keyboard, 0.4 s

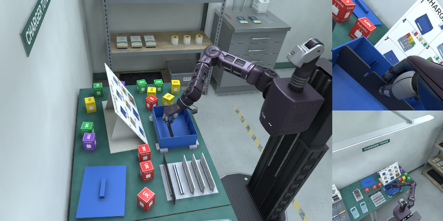R 70 913 975, -8 100 2, -97 -8 -24, 0, tips 14 35 105, 22 45 105, 5 45 105, -9 36 47, -18 35 43. Base. Camera 998, 4 65 76, 100 -6 0

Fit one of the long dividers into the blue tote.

> f23 w1 thumb -2 0 0 index 0 -1 0
